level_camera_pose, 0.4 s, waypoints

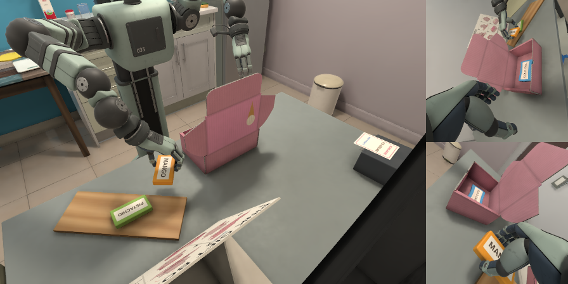R -143 469 465, -5 100 2, 100 5 7, 46, tips 13 11 105, 18 70 106, 3 69 105, -11 69 102. L 89 358 781, 19 98 0, -2 1 100, 60, tips 12 -3 104, 18 -76 105, 4 -76 105, -11 -76 102. Base. Camera 1379, -2 65 76, 100 3 0
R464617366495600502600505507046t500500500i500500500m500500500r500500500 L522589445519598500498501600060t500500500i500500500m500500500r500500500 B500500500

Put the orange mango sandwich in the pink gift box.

R479611391492600502591507542031t500511499i500494500m500495500r500499500 L523590445519598499498501600060
